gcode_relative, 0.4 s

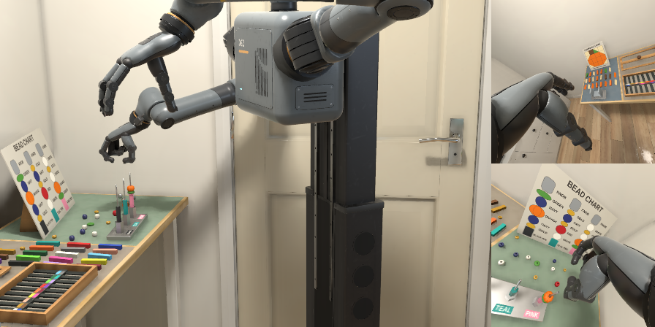R 354 -532 182, 5 -3 -100, 77 -63 6, 13, tips 18 26 107, 26 66 108, 6 44 74, -13 40 66. L 464 274 470, 6 -1 -100, -100 0 -6, 96, tips 17 13 122, 29 -106 123, 6 -107 125, -18 -107 121. Base. Camera 723 1417 639, -36 -90 -23, -93 38 -2

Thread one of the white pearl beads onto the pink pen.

T1 G91 G1 X40.8 Y-28.1 Z-20.6 A0.5 B-0.1 C20.4 S13.0
T1 M100 (thumb) -0.1 0.2 0.9
